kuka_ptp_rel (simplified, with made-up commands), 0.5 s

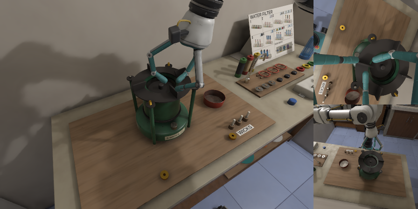R joints 102 25 -79 103 -85 87 -92, 475 80 1044, 15 25 -96, 98 -17 11, 36, tips 0 -24 167, 21 12 168, -21 12 167. Torso joints 304. Camera 182 271 1322, 65 -32 -69, -48 -88 -5

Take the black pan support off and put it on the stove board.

PTP_REL {A1 -2.50, A2 8.16, A3 0.99, A4 -5.15, A5 -0.14, A6 -4.22, A7 -20.10}
